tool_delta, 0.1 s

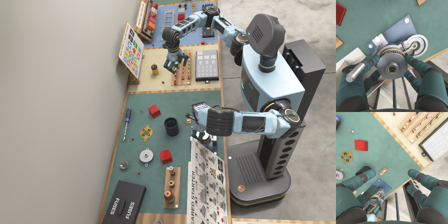R -114 1042 1061, 0 100 0, 76 0 65, 59, tips 19 -38 120, 19 38 121, -19 38 120, -19 -38 120. L -9 1222 735, 0 100 1, 61 -1 79, 48, tips 19 33 130, 19 -32 131, -19 -32 131, -19 34 131. Base. Camera 2124, -13 80 59, 99 16 0

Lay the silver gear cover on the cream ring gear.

R500500500500500500499t500500500i500500500m500500500r500501500 L500501504500500500485t500486497i500521495m500523494r500477494 B500500500
